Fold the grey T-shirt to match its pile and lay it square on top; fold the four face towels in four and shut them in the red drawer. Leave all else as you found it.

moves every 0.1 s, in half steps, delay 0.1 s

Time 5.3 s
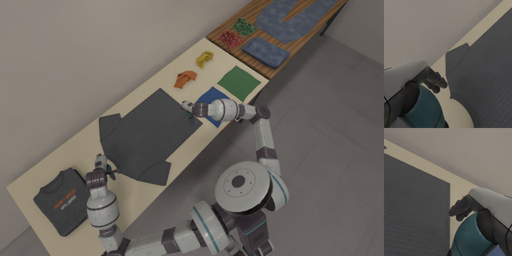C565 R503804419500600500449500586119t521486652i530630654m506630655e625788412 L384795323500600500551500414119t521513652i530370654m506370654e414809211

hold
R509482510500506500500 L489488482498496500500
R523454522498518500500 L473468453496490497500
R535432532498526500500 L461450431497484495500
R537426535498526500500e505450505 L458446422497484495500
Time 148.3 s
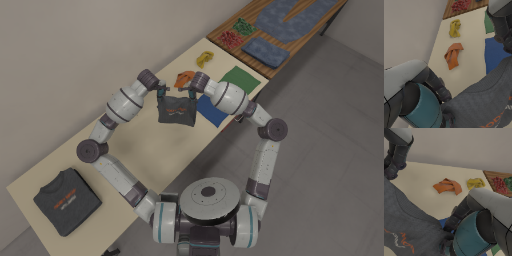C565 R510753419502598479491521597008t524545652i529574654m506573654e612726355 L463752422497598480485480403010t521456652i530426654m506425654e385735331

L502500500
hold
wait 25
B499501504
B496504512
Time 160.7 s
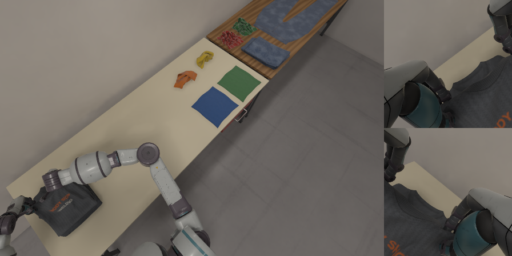C565 R324796303506600496418507556007t524545652i529574654m506573654e452749328 L291794268505600494567492426008t520455653i530427654m506426654e323753138

R490522509 L488522508
R490524509502500502500 L488524510504500503500e498506502
R488524510501500504500 L488526510504500503500e500504502
R488524510503500505500 L490524509504500503500
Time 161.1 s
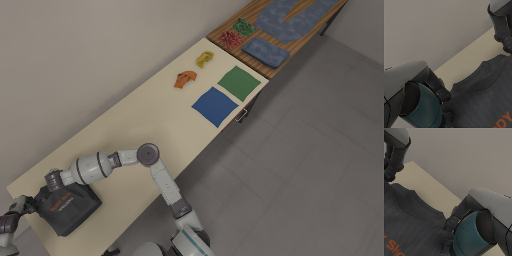C565 R322800304504600497417505556007t524545652i529574654m506573654e451752329 L289799270503600496567495426008t520455653i530427654m506426654e323755139

R490524509503500505500e502508502 L491524507504500503500
R493522507 L491522507504500503500
R492524509502500502500 L491526507504500503500
R492524509503500505500 L492524509503500505500
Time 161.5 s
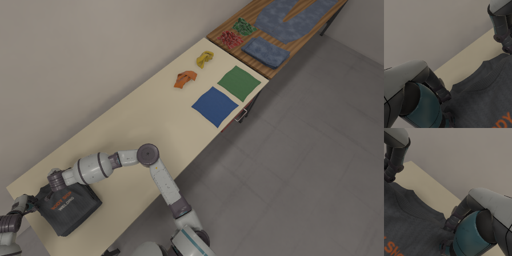C565 R320805306502600499417502556007t524545652i529574654m506573654e451754329 L287804271502600498567498425008t520455653i530427654m506426654e323757139

R493528507 L493526507
R493528507 L493526507502500502500
R493526507502500502500 L493526505504500503500
R493526507 L493526505
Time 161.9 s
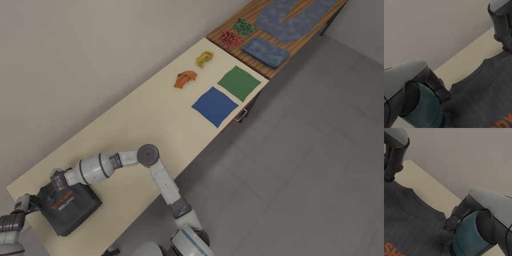C565 R318810308500600500417500556007t524545652i529574654m506573654e451758329 L285809273500600500567500425008t520455653i530427654m506426654e322759140

R495526505502500502500 L495528503e500504498
R495528505502500502500 L495528505502500502500
R495528505 L495528505504500503500
R497528504502500502500 L497528504
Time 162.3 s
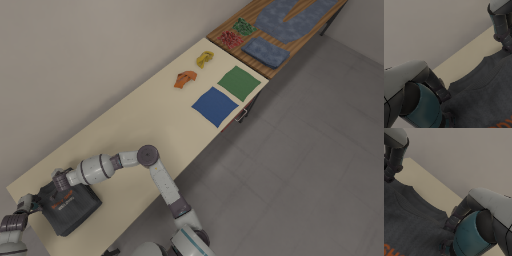C565 R316816309498600501417498556007t524546652i529574654m506573654e450761329 L284815274498600501566502425008t520455653i529427654m506426654e322761140

R498518502 L498516502
hold
L500504500
hold
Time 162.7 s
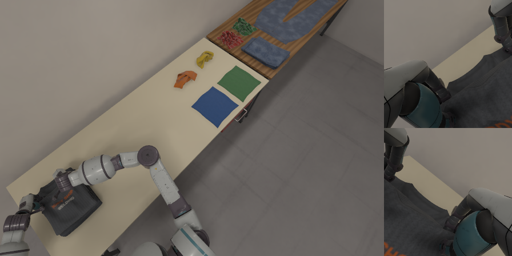C565 R316819309497600502417497556007t524546652i529574654m506573654e450763329 L283818275498600503566504425008t521455653i529427654m506426654e322762140

hold
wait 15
R498506502e502496500 L500510500
R498512502 L500516500
R498516502 L498518500
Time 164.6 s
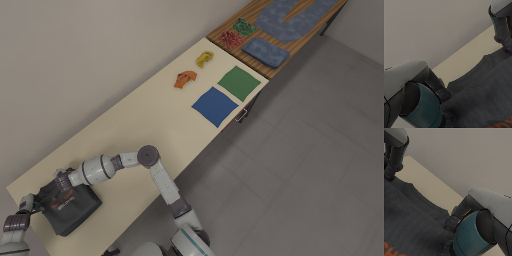C565 R316820310497600502417496556007t524546652i529574654m506573654e450763329 L283818275498600503566504425008t521455653i529427654m506427654e322763140

R500516502 L498518502
R500516502 L500518502
R500518502 L500520502
R498520502 L500522500
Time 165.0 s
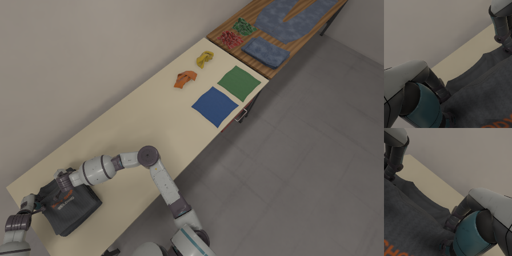C565 R316822310497600502417496556007t524546652i529574654m506573654e450764329 L283820275498600503566504425008t521455653i529427654m506427654e322764140

R498522502 L498524500
R497520504
L498522502
Lt502487496
hold
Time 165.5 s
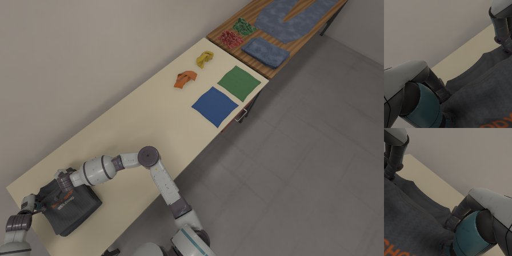C565 R316823310496600502417496556007t524546652i529573654m506573654e450765329 L283821275497600503566504425008t521455653i529427654m506427654e322764140

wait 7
R498510502 L498512500
R498504502i500492498 L498506500t502488496
R495504503t498506498i500495498m500498499 L496506501t501492497i500506498m500502499
R495506505t498500500i500499500m500501500 L495508503t501498500i500502500m500500499
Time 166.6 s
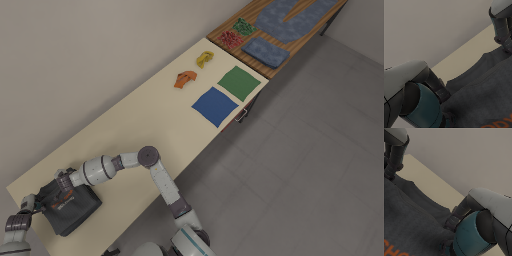C565 R316822310497600502417496556007t524546652i530574654m506573654e450765329 L283820275498600503566504425008t521455653i529427654m506427654e322764140

R495508505498502498500t497492501i500505500m500506500 L495508505498500498500t500506500i500495500m500495500
R495508505t497495501i500503500m500503500 L493510505t500504500i500498500m500498500
R493508505t497492501i500506500m501505500 L493510505496500499500t500506500i501495500m500495501
R495506505500500498500i500503500m500501500 L493508503m500497500
